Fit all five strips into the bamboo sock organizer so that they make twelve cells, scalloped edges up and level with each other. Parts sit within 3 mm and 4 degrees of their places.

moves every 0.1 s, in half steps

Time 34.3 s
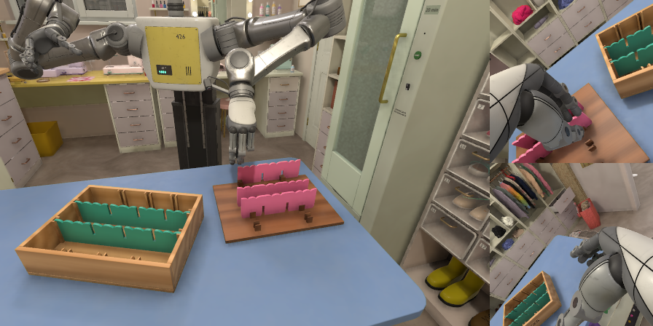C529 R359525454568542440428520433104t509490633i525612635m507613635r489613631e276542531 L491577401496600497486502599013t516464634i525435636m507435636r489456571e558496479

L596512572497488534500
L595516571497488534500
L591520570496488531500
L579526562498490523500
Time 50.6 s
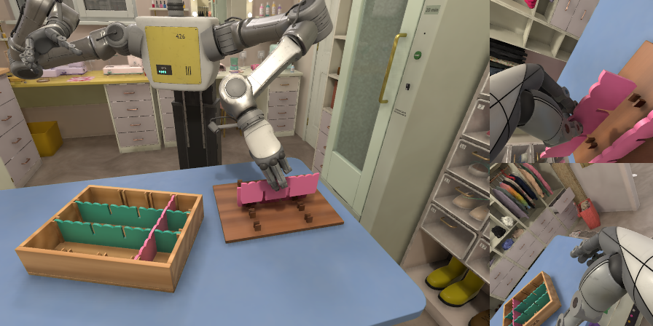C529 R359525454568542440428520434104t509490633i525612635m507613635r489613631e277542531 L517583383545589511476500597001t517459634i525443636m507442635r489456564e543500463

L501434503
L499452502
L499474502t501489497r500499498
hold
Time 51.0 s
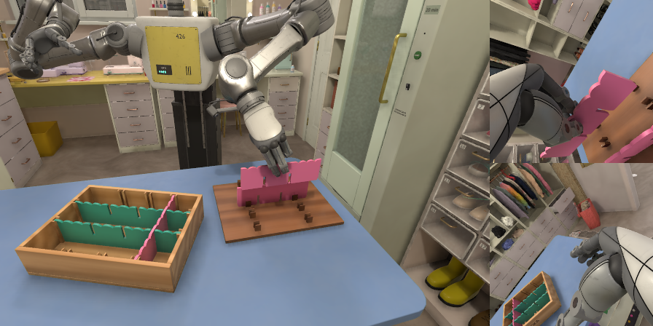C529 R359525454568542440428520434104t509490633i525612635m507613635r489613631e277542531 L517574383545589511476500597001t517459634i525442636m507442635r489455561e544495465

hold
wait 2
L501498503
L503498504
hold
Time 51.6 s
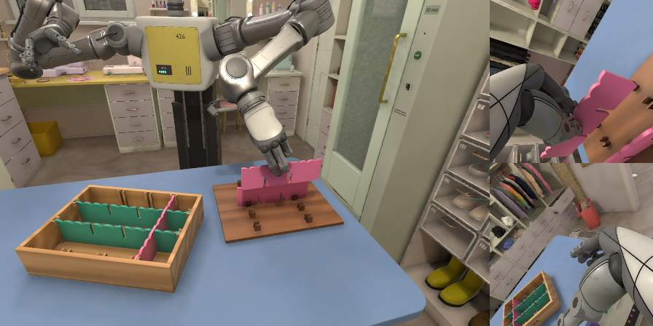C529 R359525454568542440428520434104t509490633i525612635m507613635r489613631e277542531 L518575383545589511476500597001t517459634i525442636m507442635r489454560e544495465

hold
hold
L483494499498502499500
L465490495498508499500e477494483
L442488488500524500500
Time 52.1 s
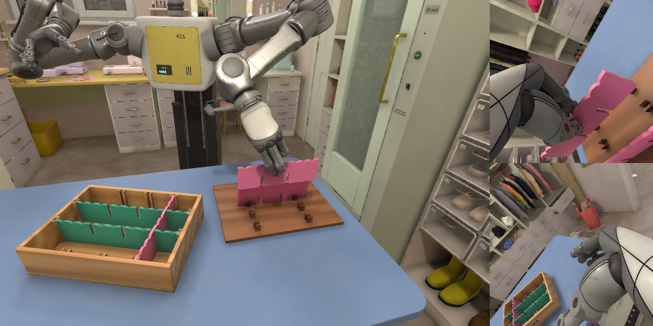C529 R360524454568542440428520434104t509490633i525612635m507613635r489613631e277542531 L514574382546588510478500598001t517459634i525442636m507442635r489454560e543495464

L427488485500540500500
L423488486498552499500
L426490487497556501500
L428492488497556501500e498500499
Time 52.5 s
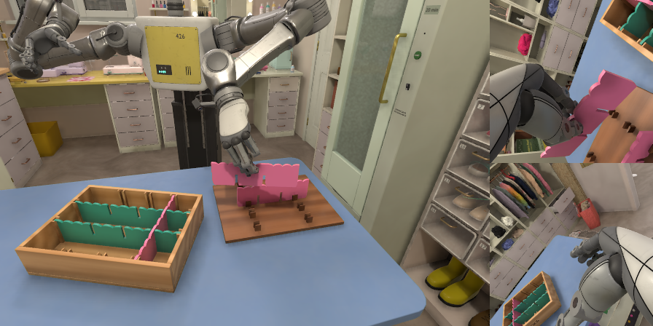C529 R359525454568542440428520434104t509490633i525612635m507613635r489613631e277542531 L499572378547588494512501599001t517459634i525442636m507442635r489454560e541494463

L429494486499556502500e496496498
L429494486499558502500
L429496486498558504500
L429498486498558504500
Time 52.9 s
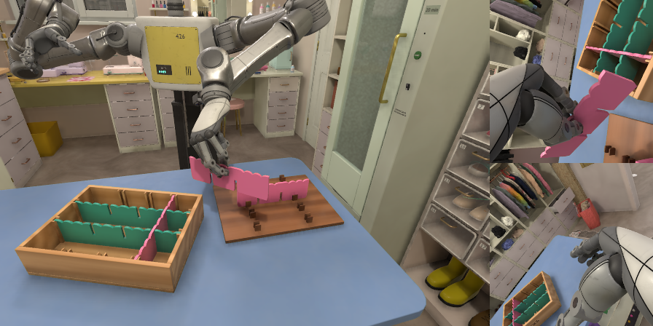C529 R359525454568542440428520434104t509490633i525612635m507613635r489613631e277542531 L484571374540588476550501587001t517459634i525442636m507442635r489454560e540494463

L432498485498558504500
L432498485499558502500e478496485
L431498483499558502500e469490481
L431500483499556502500e458484476
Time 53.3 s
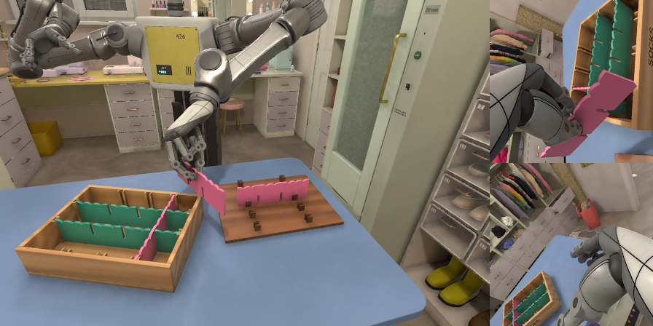C529 R359525454568542440428520434104t509490633i525612635m507613635r489613631e277542531 L468571370526588462581502559001t517459634i525442636m507442635r489454560e536493460

L430502485500556504500e442470473
L432506485500556504500
L433506484498556504500
L434502480496554503500e341428462
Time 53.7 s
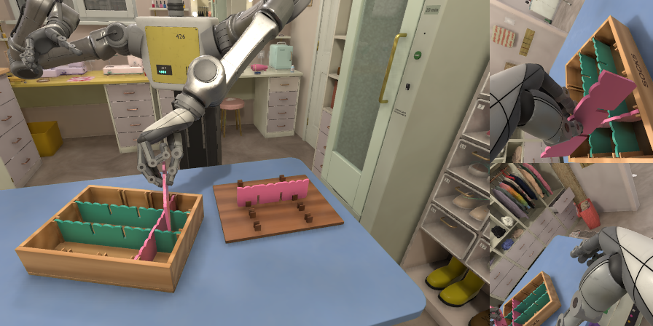C529 R360525454567542440428520434104t509490633i525612635m507613635r489613631e276542531 L453574367507589455597504522001t517459634i525442636m507442635r489454560e519483454

L435498478497552501500e370480465
L435512487502546501500e415534464
L443524489502534501500e447560466
L460524492502518501500e469554477
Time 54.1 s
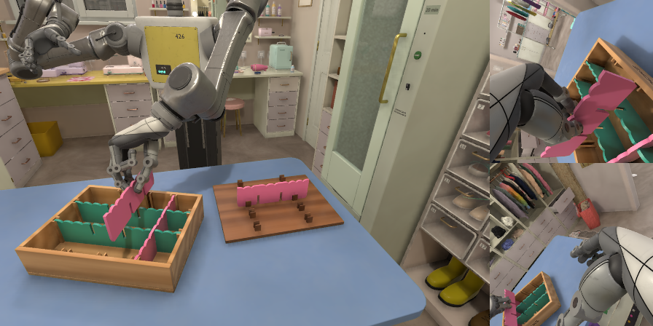C529 R359525454568542440428520434104t509490633i525612635m507613635r489613631e276542531 L439575362492589454599504490001t517459634i525442636m507442635r489454560e499484447

L476516495e484538486
L488506501
L498500504499500502500
hold
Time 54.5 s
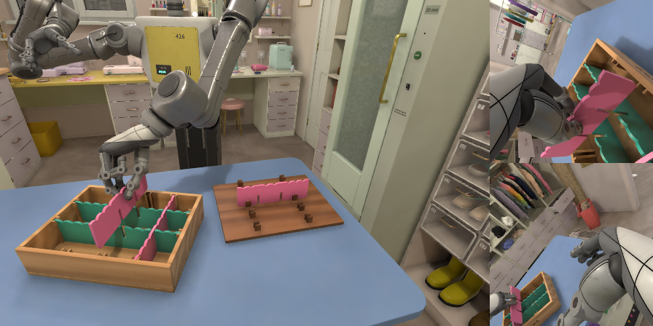C529 R359525454568542440428520434104t509490633i525612635m507613635r489613631e276542531 L435578361491589455599504488001t517459634i525442636m507442635r489454560e498488446

hold
hold
hold
hold
L504496502
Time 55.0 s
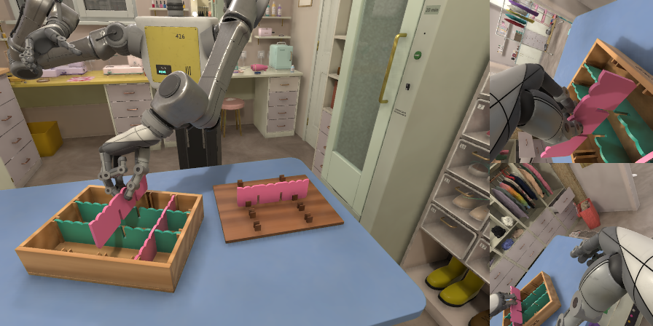C529 R359525454568542440428520434104t509490633i525612635m507613635r489613631e276542531 L435578361490589455599505488001t517459634i525442636m507442635r489454560e498489446

hold
hold
hold
L504506502
L504514500
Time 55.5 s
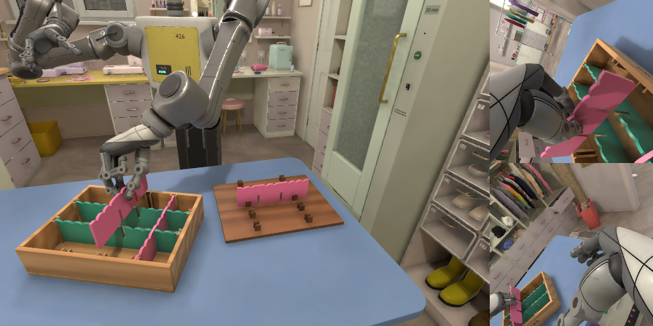C529 R359525454568542440428520434104t509490633i525612635m507613635r489613631e276542531 L435578361490589455599505488001t517459634i525442636m507442635r489454560e498489446

L503518499e502530492
L502518501e507530494
L503520504e506532492
L503522504e503532493
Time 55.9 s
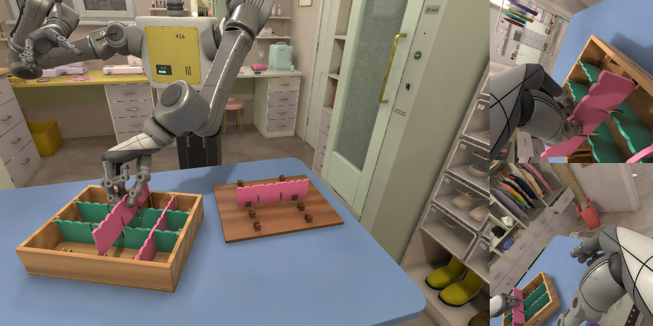C529 R359525454568542440428520434104t509490633i525612635m507613635r489613631e276542531 L436583361490589455599505488001t517459634i525442636m507442635r489454560e500494445

L501514503
hold
hold
hold
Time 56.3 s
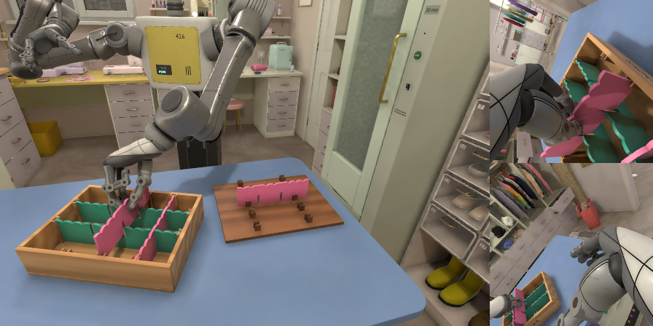C529 R359525454568542440428520434104t509490633i525612635m507613635r489613631e276542531 L435585361490589455599505488001t517459634i525442636m507442635r489454560e500496444

L501510503
L501524503501502498500e496532494
L501534503e502546492
L503536504t501489496i499505498m499504498r500499500e506550492
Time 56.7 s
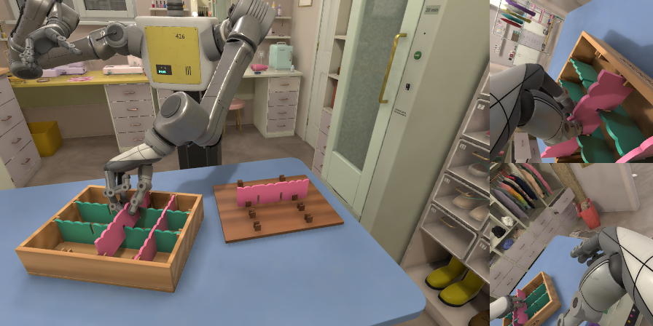C529 R359525454568542440428520434104t509490633i525612635m507613635r489613631e276542531 L435589361491589455599504487001t517459634i525442636m507442635r489454560e501500444

L504536502
L503532504
L501524503
L501516503
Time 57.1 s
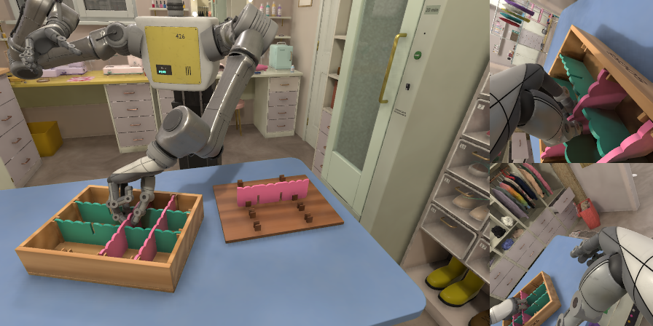C529 R359525454568542440428520434104t509490633i525612635m507613635r489613631e276542531 L435595361491589455599504487001t517459634i526442636m506442635r489453560e502507443

L501508503
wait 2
Lt500495498i500503499m500502499
Lt500501500i500501500m500501500
Li500499500m500499500
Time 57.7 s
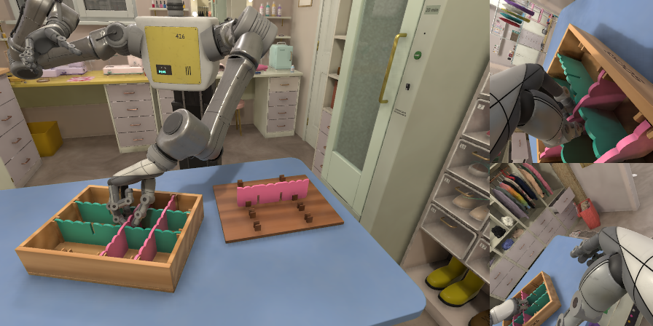C529 R359525454568542440428520434104t509490633i525612635m507613635r489613631e276542531 L435596361491589455599504487002t517460634i526442636m506442635r489453560e502508443

hold
Lt500500499i500498500m500498500
Lt500501500m500498500
Lt499505500i500495500m500495500
Li500494499m500495500r500502505
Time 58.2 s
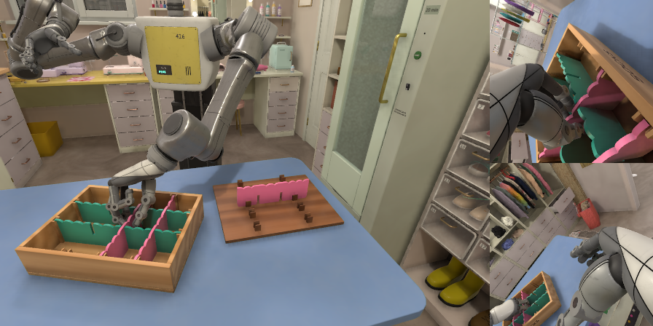C529 R359525454568542440428520434104t509490633i525612635m507613635r489613631e276542531 L435597361491589455599504487007t516462634i526439636m506438635r489453560e502508443

Lr500503507
Lt500500501i500497500r500502508
L504492502t500499500r500501506
L503480504
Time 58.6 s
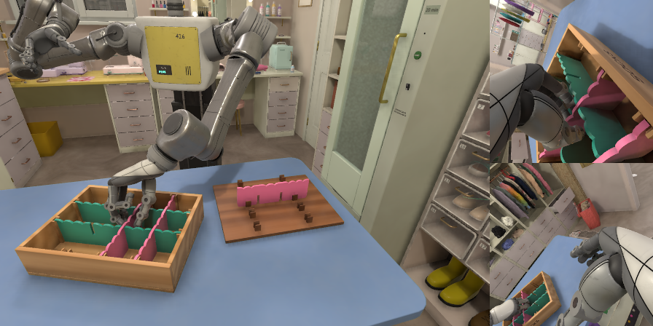C529 R359525454568542440428520434104t509490633i525612635m507613635r489613631e276542531 L435596361491589455599504487014t516465635i526434635m506435635r489456569e502507443

L501458503r500500502
L501432503e502462505
L519424511502490501500r500500501e524450514
L551434524500474500500
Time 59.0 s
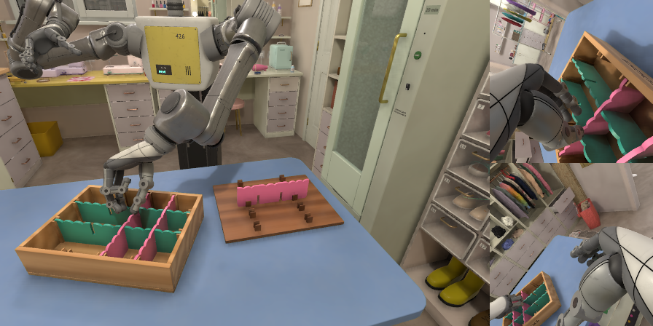C529 R359525454568542440428520434104t509490633i525612635m507613635r489613631e276542531 L437585361492589455599504489014t516464634i526434636m506435635r489456571e505499445

L572454534500460500500
L578470537500450500500
L574482535501444498500
L571488532501442498500
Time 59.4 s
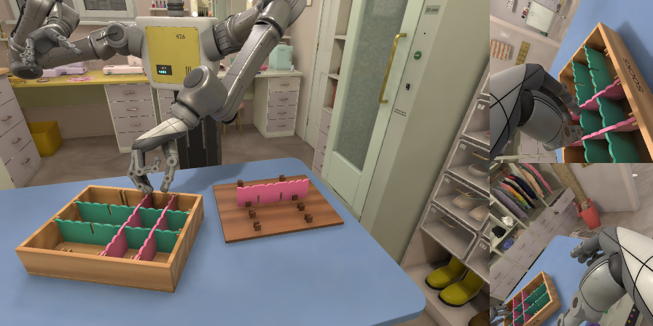C529 R360524454568542440428520433104t509490633i525612635m507613635r489613631e276542531 L452578368508589455597504523014t516464634i526434636m506435635r489456571e521489453

L571492532501442498500
L573494532501442498500
L573494532501442498500e538498522
L573498532501442498500
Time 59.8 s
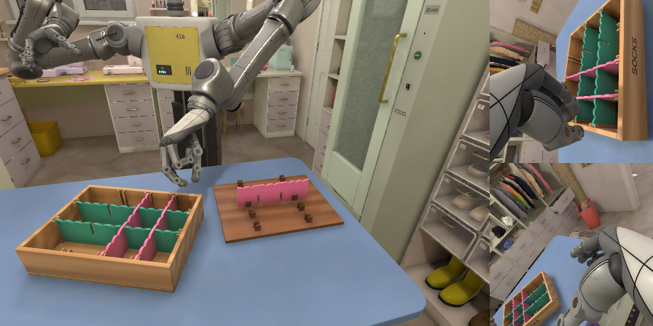C529 R359525454568542440428520433104t509490633i525612635m507613635r489613631e276542531 L468576375526589462579503561014t516464634i526434636m506435635r489456571e532486459

L573502532501442498500e530510516
L572502530499442497500e524514511
L575504529502442496500e514510507
L575504529502442496500e504504502
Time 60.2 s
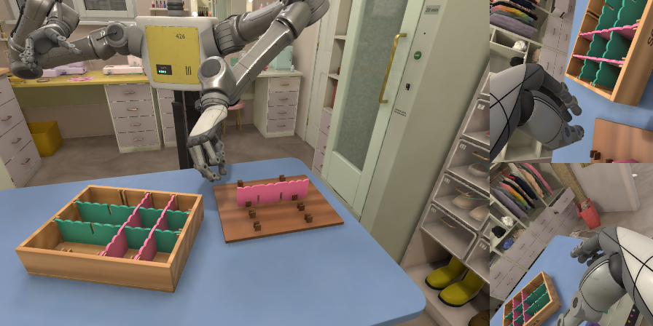C529 R359524454568542440428520434104t509490633i525612635m507613635r489613631e277542531 L484577381539589477548502588014t516464634i526434636m506435635r489456571e538488463

L574506531502442496500
L575508529501442498500
L576512527503442499500e494500495
L576516527504442497500e492498494
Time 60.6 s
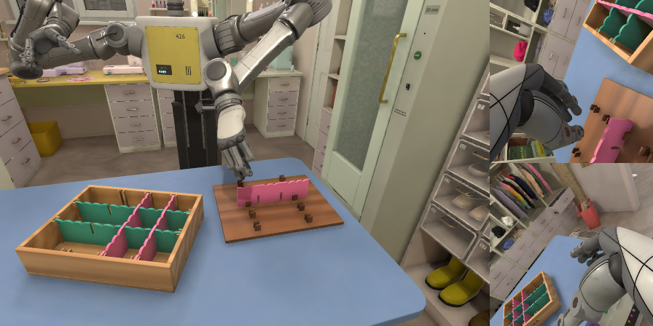C529 R359525454568542440428520434104t509490633i525612635m507613635r489613631e277542531 L500579388545589496508501600014t516464634i526434636m506435635r489456571e540488464

L571520527502448496500
L569526526501458498500
L554528521501474498500
L532526513501488498500
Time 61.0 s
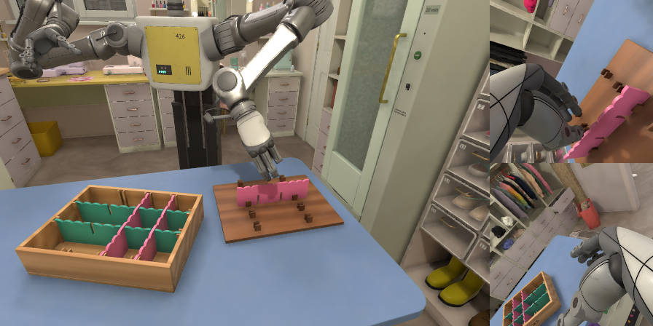C529 R359525454568542440428520434104t509490633i525612635m507613635r489613631e277542531 L514584394545589510478500597014t516464634i526434636m506435635r489456571e542490465

L513518506
hold
L499500502
hold
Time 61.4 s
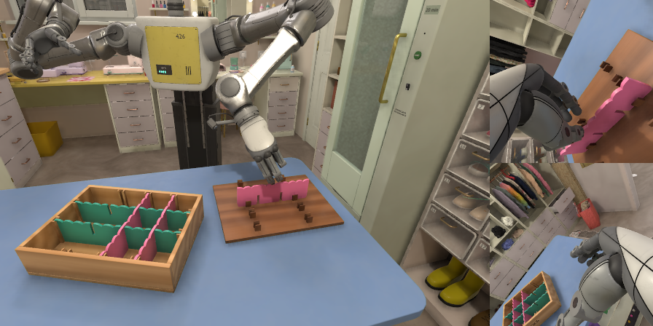C529 R359525454568542440428520434104t509490633i525612635m507613635r489613631e277542531 L515586394545588511476500597014t516464634i526434636m506435635r489456571e542492465

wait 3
L499498502
hold
L499498502
hold
hold
L499514502
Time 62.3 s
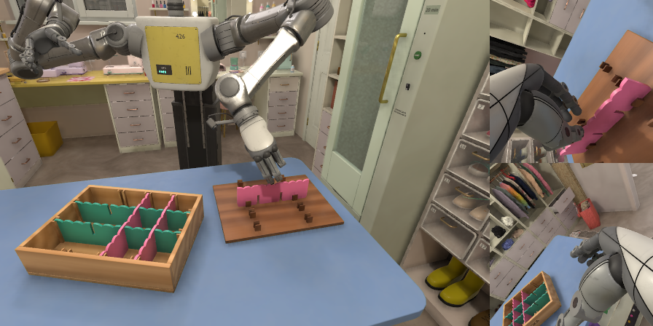C529 R359525454568542440428520434104t509490633i525612635m507613635r489613631e277542531 L515586394545588511476500597014t516464634i526434636m506435635r489456571e542492465

L498528504
L499536502e489516486
L501534503
L499528502
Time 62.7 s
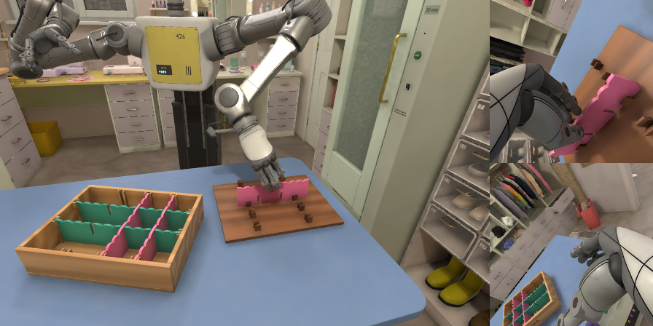C529 R359525454568542440428520434104t509490633i525612635m507613635r489613631e277542531 L515593394546588511476500597014t516464634i526434636m506435635r489456571e540495462

L501520503e501524494
L501510503e504520497
hold
hold
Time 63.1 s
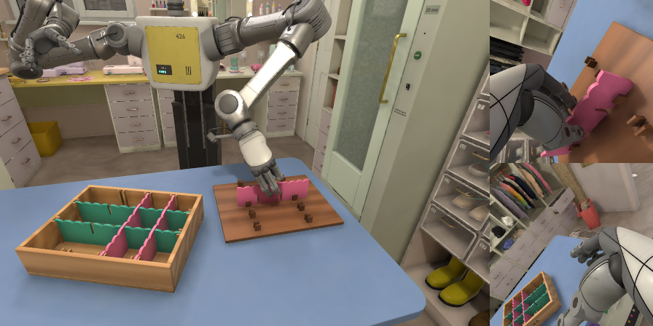C529 R360525454568542440428520434104t509490633i525612635m507613635r489613631e277542531 L515596394546588511476500597014t516464634i526434636m506435635r489456571e541498462

hold
Lt500499500i500502500m500501500
Lt501496500i500506500m500505500
hold
Lt501496500i500506500m500505500
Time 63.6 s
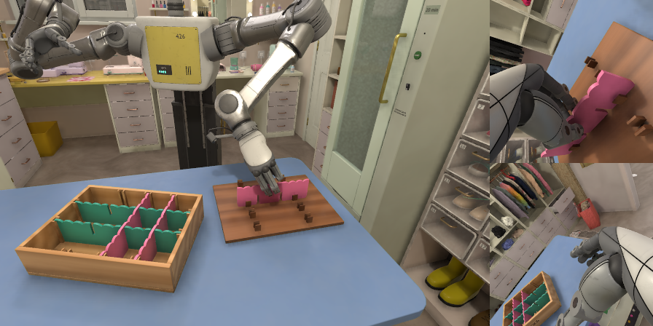C529 R359525454568542440428520434104t509490633i525612635m507613635r489613631e277542531 L515596394545588511476500597007t517461634i526439636m506438635r489456571e541498462

Lt501497500i500506500m500505500
Lt500497500i500506499m500505500
Lt500499500i499502499m500500499
Lt501494498i499503498m500501498r500500499
